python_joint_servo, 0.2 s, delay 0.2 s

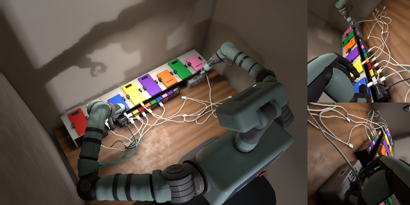R joints 42 54 -34 55 130 -84 -84, 540 -382 892, 30 0 -95, -3 100 -1, 5, tips 21 29 88, 14 54 93, 6 38 52. L joints 48 67 -38 103 120 -77 -17, 473 227 1043, 9 2 -100, -26 97 0, 9, tips 15 -24 90, 14 -55 92, 5 -36 62. Torso joints 316. Base. Camera -86 447 2074, 44 -32 -84, -56 -83 2
right.servo_j([0.736, 0.947, -0.594, 0.959, 2.267, -1.461, -1.466])
right.gripper.move(0.005)
right.move_thumb(0.021, 0.029, 0.088)
right.move_index(0.014, 0.054, 0.093)
right.move_middle(0.006, 0.038, 0.052)
left.servo_j([0.844, 1.171, -0.657, 1.798, 2.089, -1.350, -0.304])
left.gripper.move(0.009)
left.move_thumb(0.015, -0.024, 0.090)
left.move_index(0.014, -0.055, 0.092)
left.move_middle(0.005, -0.036, 0.062)
torso.move(0.316)
base.move(0.000, 0.000, 0.000)

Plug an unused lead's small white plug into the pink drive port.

right.servo_j([0.690, 0.974, -0.582, 1.034, 2.249, -1.406, -1.440])
right.gripper.move(0.006)
right.move_thumb(0.017, 0.027, 0.090)
right.move_index(0.014, 0.054, 0.092)
right.move_middle(0.006, 0.038, 0.057)
left.servo_j([0.845, 1.171, -0.657, 1.799, 2.088, -1.350, -0.303])
left.move_thumb(0.015, -0.023, 0.091)
left.move_middle(0.005, -0.036, 0.063)
